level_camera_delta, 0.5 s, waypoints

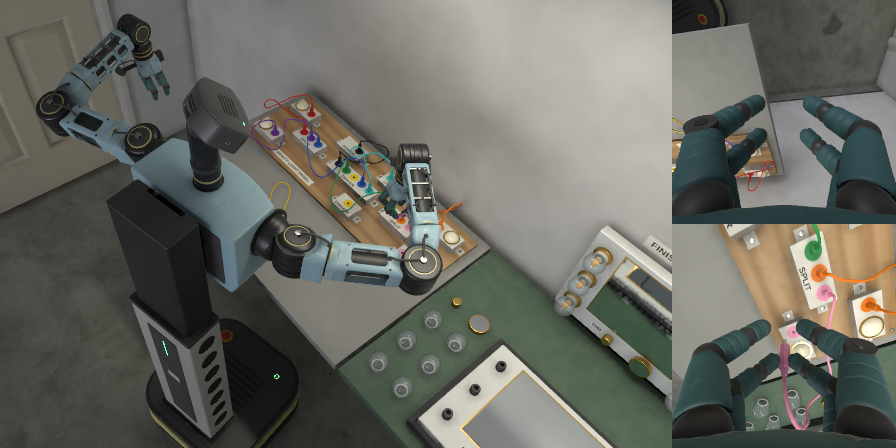R 262 1312 1086, -2 100 7, 95 0 32, 22, tips 19 -19 131, 19 19 131, -19 11 129, -19 -11 129. L -447 1272 1476, 12 99 8, -54 0 84, 33, tips 19 25 131, 19 -25 131, -19 -25 131, -19 24 131. Base. Camera 1500, 6 79 61, 100 -7 0

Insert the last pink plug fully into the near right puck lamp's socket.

R532534480468530494501t500500500i500500500m500483492r500517492 L500500500i500500500r500500500 B500500500
